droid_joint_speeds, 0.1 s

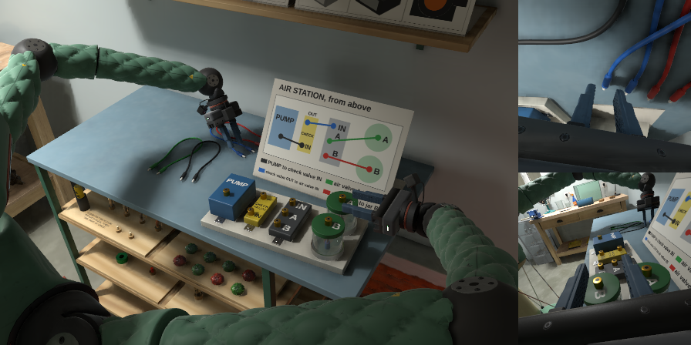R joints -53 124 30 100 21 68 -119, 728 -295 178, -13 98 -12, 99 13 0, 46. L joints 109 41 -126 83 -41 59 103, 889 238 46, -6 -49 -87, 99 -12 0, 26. Torso joints 531. Base. Camera -58 -732 941, 59 54 -60, 65 -76 -5

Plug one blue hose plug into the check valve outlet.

[0.00, 0.00, 0.00, 0.00, 0.00, 0.00, 0.00, 0.58, -0.04, -0.06, -0.03, 0.01, -0.04, -0.08, 0.04, 0.76, 0.001, 0.000, 0.000, 0.00]
